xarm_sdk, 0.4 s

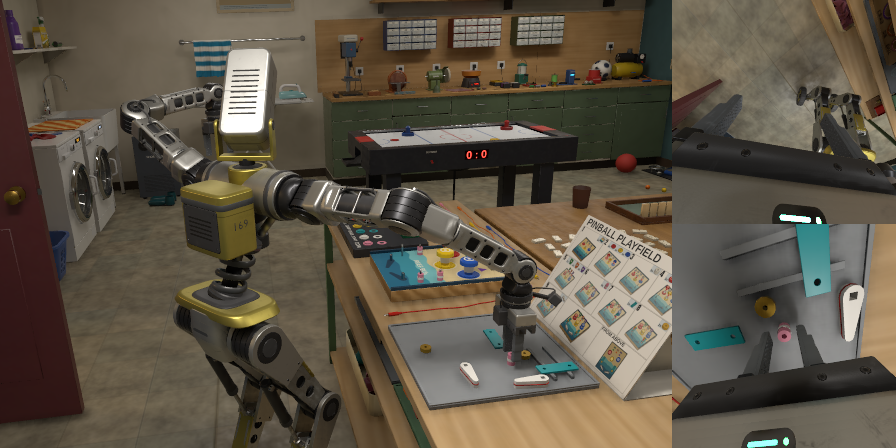R 206 -677 43, 0 0 -100, -65 -76 0, 35. L 294 448 359, 0 0 -100, 0 -100 0, 110. Base. Camera -912 -1145 748, 71 63 -32, 65 -76 -3
right.set_servo_cartesian([205.9, -677.3, 43.0, -179.9, 0.0, -40.6])
right.set_gripper_position(268)
left.set_servo_cartesian([293.6, 448.0, 359.1, -180.0, 0.0, 0.0])
left.set_gripper_position(850)
base.move(0.0, 0.0, 0.0)

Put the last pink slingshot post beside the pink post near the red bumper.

right.set_servo_cartesian([206.2, -676.8, 31.0, -180.0, -0.1, -40.6])
